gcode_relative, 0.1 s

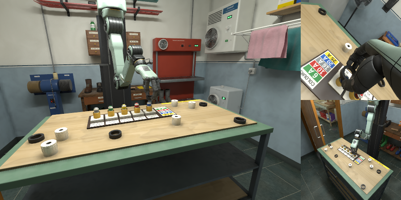R 536 119 119, 0 1 -100, 97 24 0, 42, tips 20 25 149, 31 86 150, 8 87 150, -13 52 67. Base. Camera 1236 -121 300, -91 31 -27, 32 95 -2

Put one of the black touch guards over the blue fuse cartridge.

G91 G1 X-0.3 Y-2.6 Z-1.5 A0.0 B0.0 C0.0 S27.3
